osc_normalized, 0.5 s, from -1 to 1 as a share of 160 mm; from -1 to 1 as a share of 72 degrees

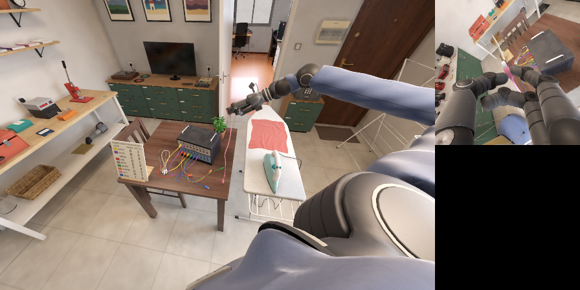R 657 -476 1321, 56 60 -57, 24 -77 -58, 0, tips 0 -10 167, 15 14 177, -15 -25 119. Base. Camera 123 -56 1738, 61 -39 -69, -54 -84 0

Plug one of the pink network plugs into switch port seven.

[0.130, -0.137, -0.031, 0.000, 0.000, 0.000, 1.00, 0.000, 0.000, 0.000, 0.000, 0.000, 0.000, 0.000, 0.000, 0.000, 0.000, 0.000, 0.000]
